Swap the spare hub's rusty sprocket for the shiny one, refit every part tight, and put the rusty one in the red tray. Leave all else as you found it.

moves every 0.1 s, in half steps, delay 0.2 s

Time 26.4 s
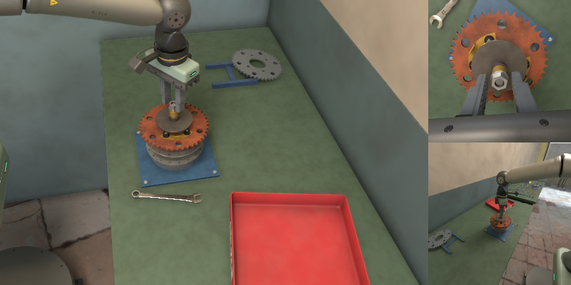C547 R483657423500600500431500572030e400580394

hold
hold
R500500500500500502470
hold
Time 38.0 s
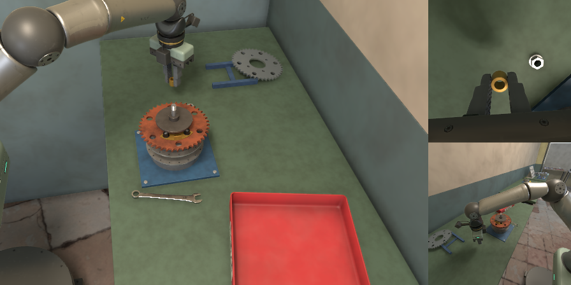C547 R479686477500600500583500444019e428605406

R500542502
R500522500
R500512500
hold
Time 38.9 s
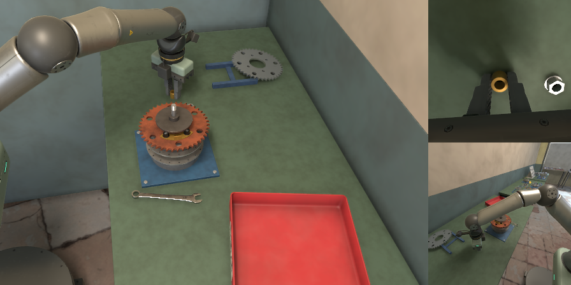C547 R479696478500600500583500445035e430609407

R500492500
R500482498
R500464496500502500500
R500444492
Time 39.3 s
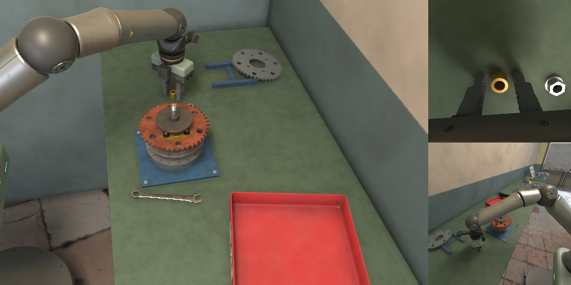C547 R479695478500600500583500445035e430608407

R502428478500508500500
R506422456500514500500
R507420434500520500503e472456452
R507418414500528500500e465452442
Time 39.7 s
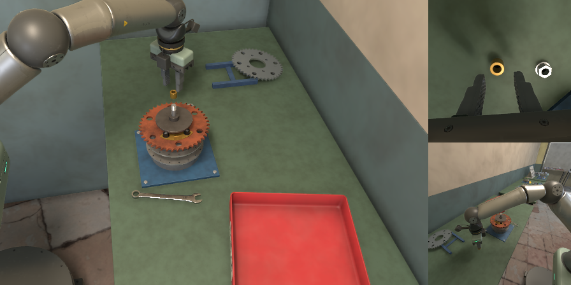C547 R479682475500600500581500441035e425601403

R507418402500532500500
R507418398500532502500
R509428398500532502500
R509440398500532500500
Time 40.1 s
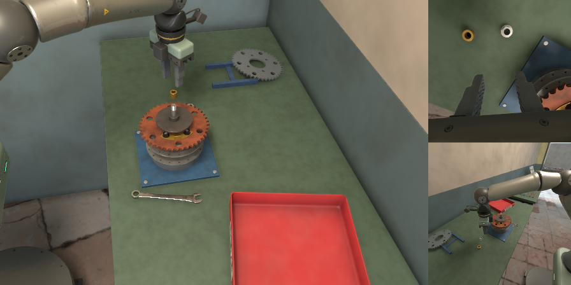C547 R481664455501600500566500425038e416590391

R507458402498532500500
R507478408498530500500
R507496426500524502500e482490470
R505504446500516500500e492498476
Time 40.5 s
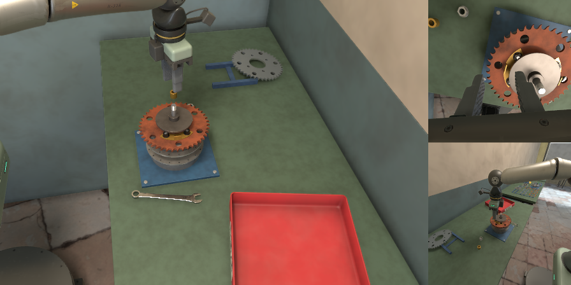C547 R482653434500600500546500411038e406584383

R504520468500510500500
R500538486
R502550498
R500548500
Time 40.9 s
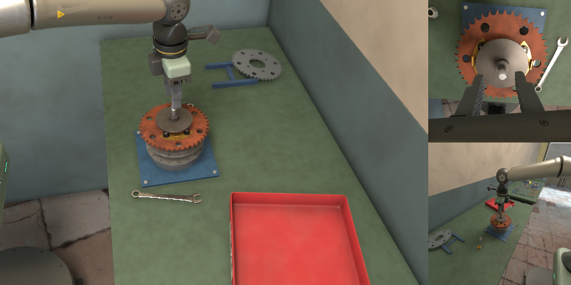C547 R483655423500600500536500407038e405584379

R500536500
R500522500
R500512502
hold
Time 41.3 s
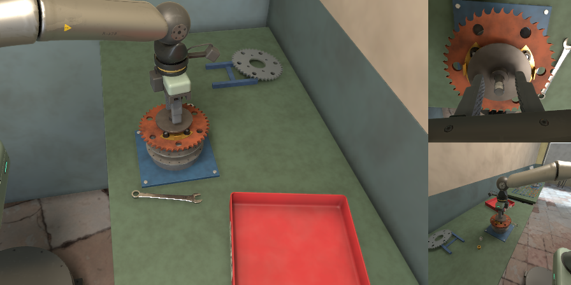C547 R483665423500600500536500407038e407585379

R500500500500500500462
hold
hold
hold
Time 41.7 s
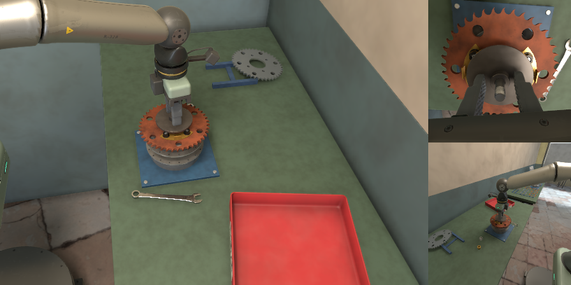C547 R483666423500600500536500407023e407585379

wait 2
R500486500
R500470500
R500450500
R500436498
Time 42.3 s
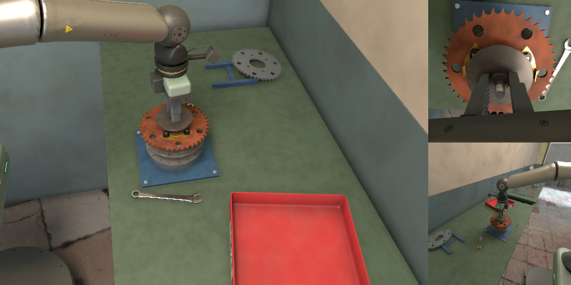C547 R483662423500600500536500407023e406584379

R498444494500502500500
R496462484500506500500
R494482460500514500500
R489496436500524500500
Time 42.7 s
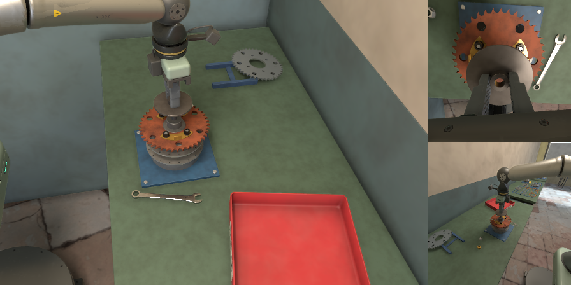C547 R483651421500600500534500406023e403582380

R487504412500532500500e466484474
R485514396500538502500e464484472
R483536390500540502500e468488474
R481558390498540500500e474492474
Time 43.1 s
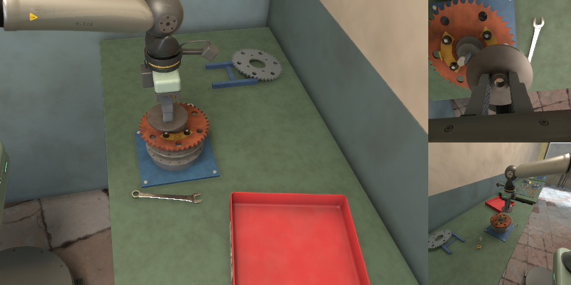C547 R480652403500600501512501401023e396578375

R481576390498540500500
R483584390500540500500
R483586396500538500500
R485586404500536500500
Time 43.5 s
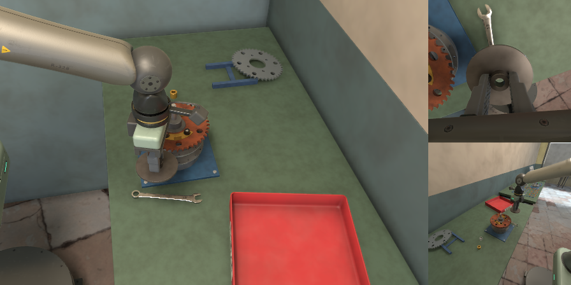C547 R476668379500600500481500402023e392578369

R489586428500528500500
R491584450498518500500
R496572476498508500500
R498554494
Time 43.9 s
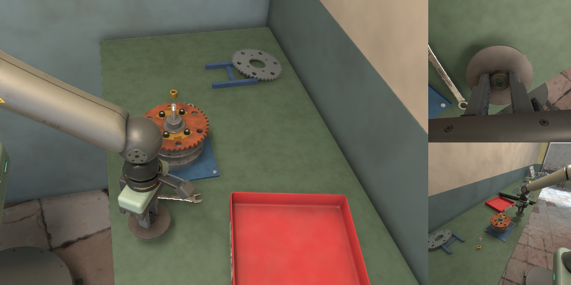C547 R474687363500600500461500408023e396582362

R500532500
R500514500
R500506500
hold
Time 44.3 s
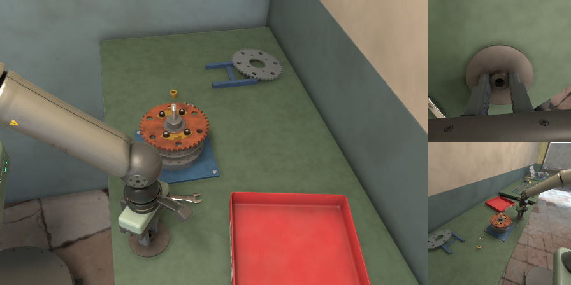C547 R473695362500600500460500408023e400584361

hold
R500502500500500500515
hold
hold
hold
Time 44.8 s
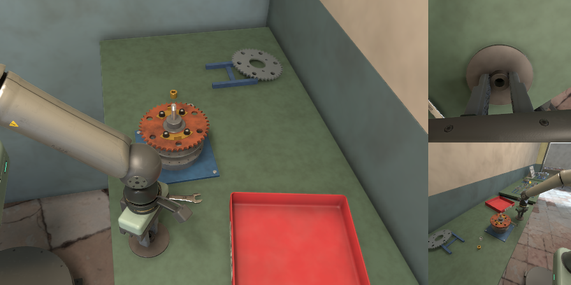C547 R473695362500600500460500408038e400584361

R500494500e496500494
R500482500
R500464504500504500500
R500444514500508500500
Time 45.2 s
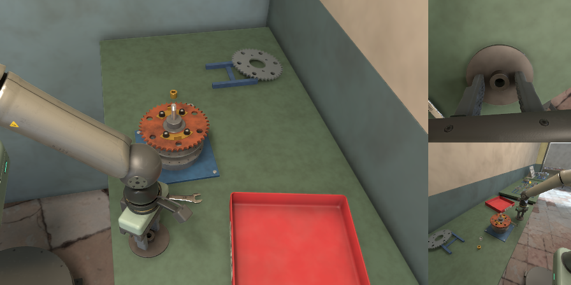C547 R474694362500600500460500408038e399584360

R500430532500518500500
R503422552500532500500
R503420574500544500479
R503418590500554500500
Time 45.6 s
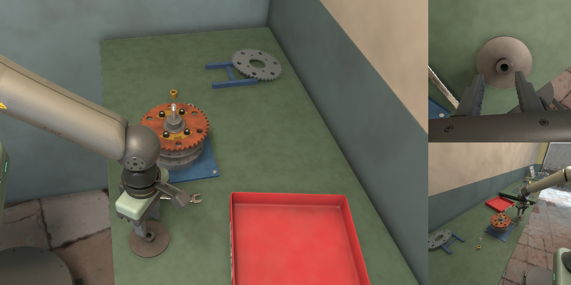C547 R474682367500600500450500413038e393579367

R503420600500562500500
R503420602500564500500
R503428602502562500500
R503444602502562500500e502498528
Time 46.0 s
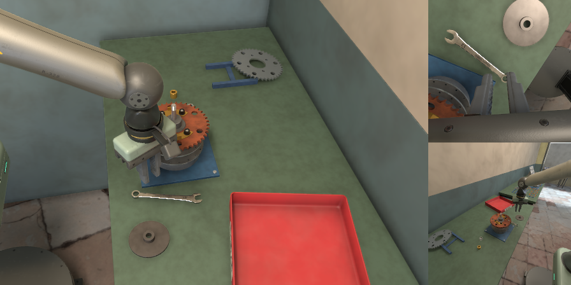C547 R474664387500600500419500441017e389575379

R503464604500564502500
R503482602500564502500
R503500598500560500500
R505512590500556498500
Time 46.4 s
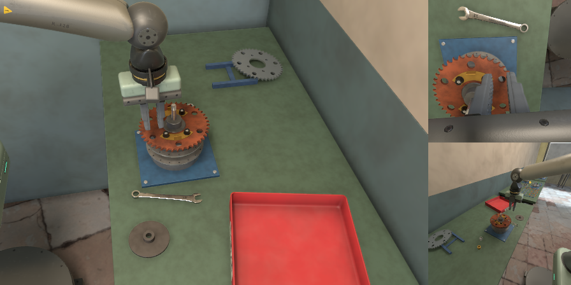C547 R475653409500600500401500485017e391575385

R505528574502546498500
R503546554502534500500
R500550530500520500500
R500538514500508500500
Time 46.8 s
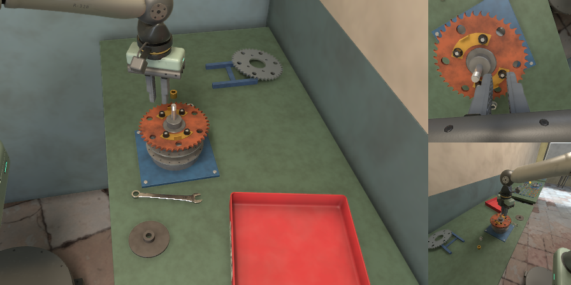C547 R476657427500600500403500523017e396578391

R500520502
R500510500
hold
hold
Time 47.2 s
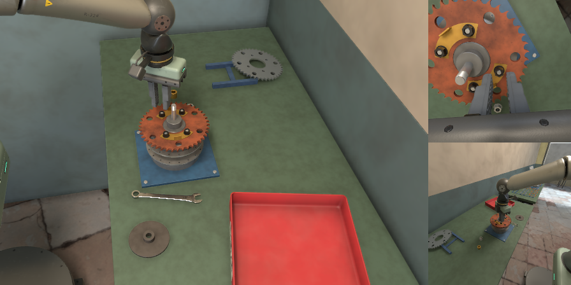C547 R476664430500600500404500529017e398579392

hold
R500504500
R500510500
R500518498
R500524498
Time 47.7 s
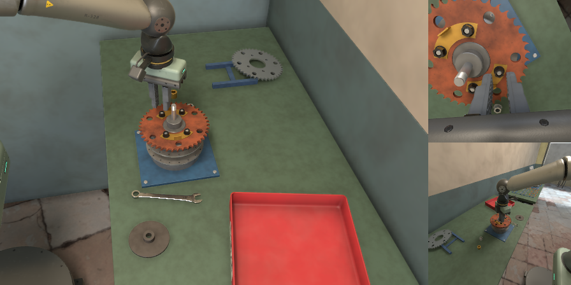C547 R476665430500600500404500529017e398579392

R500522500
R500514502
R500506500
hold
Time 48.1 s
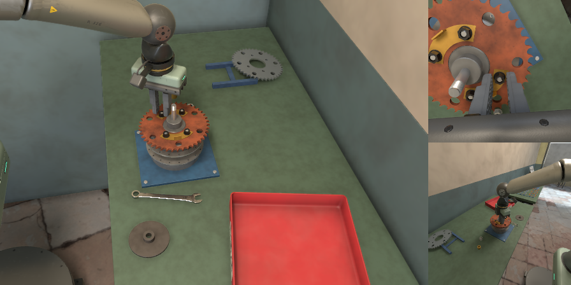C547 R476669430500600500404500529017e400579392

hold
R500500500500500500483
hold
hold
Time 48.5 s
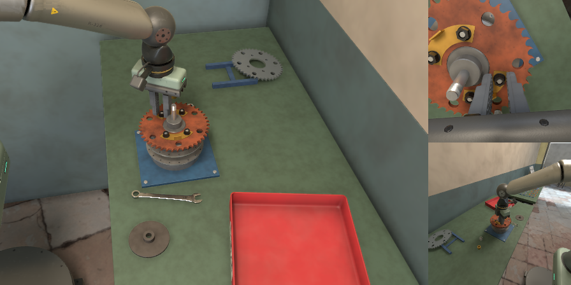C547 R476670430500600500404500529014e400580392

hold
R500500500500496500500
R500500500500476500500e504502490
R500500500500448500500
R500500500500420500500
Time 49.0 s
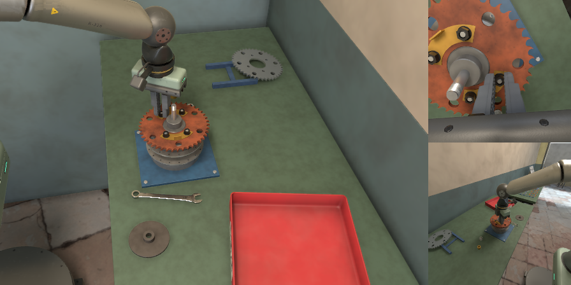C547 R476670430500600500403500526011e400580391

R500500500500400500500
R500500500500392500500e512506476
R500500500500392500500
R500500500500390500500
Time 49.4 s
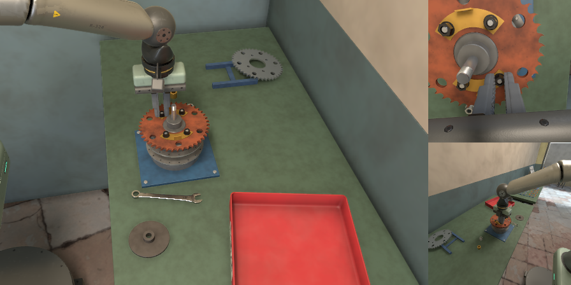C547 R476670430500600500407500463011e402581387

R498500500500390500500e514510474
R498500500500390500500
R498500500500392500500
R498500500500392500500e516514472
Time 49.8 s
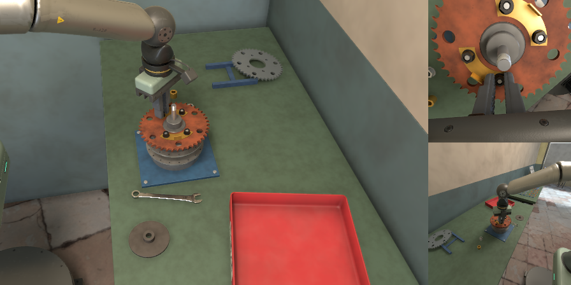C547 R476670430500600500464500407011e404583382

R498500500500390500500
R498500500500390500500
R498500500500392500500e522520468
R498500500498392500500
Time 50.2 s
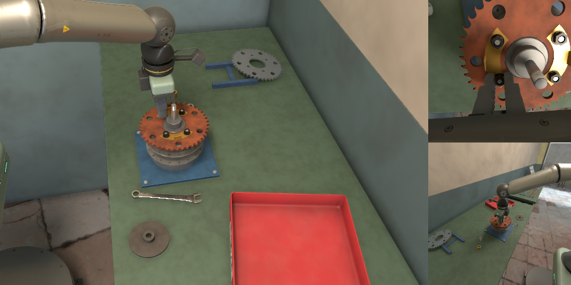C547 R476670430500600500545500411011e408586376

R498500500500390500500
R498500500500390500500e524528466
R500500498500390500500
R500500498500390500500
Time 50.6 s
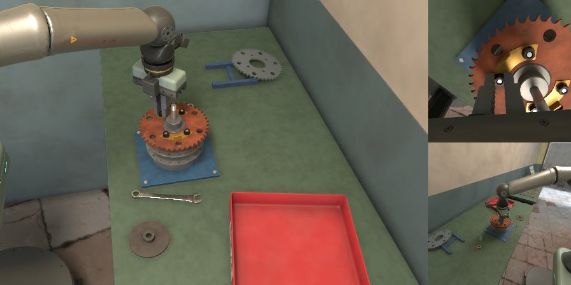C547 R476670430500600500596500473011e412591368

R500500498500392500500e526534470
R500500500500392500500
R500500500500394500500
R500500500500412500500e524532478
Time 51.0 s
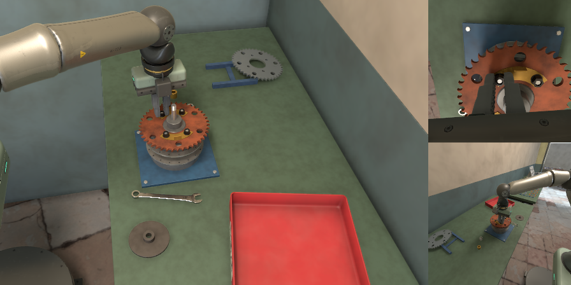C547 R476670430500600500585500552011e418598362

R500500500500434500500
R500500500500464500500
hold
hold
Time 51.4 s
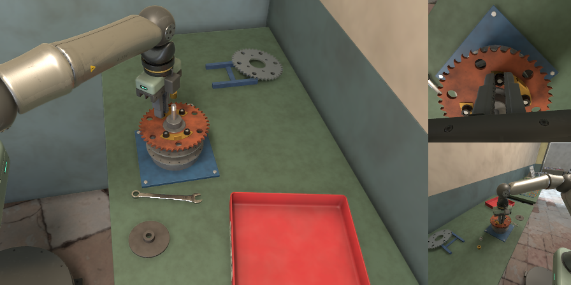C547 R476670430500600500541500591011e421603358

R500500500500500500510
R500500500500500500506
hold
hold
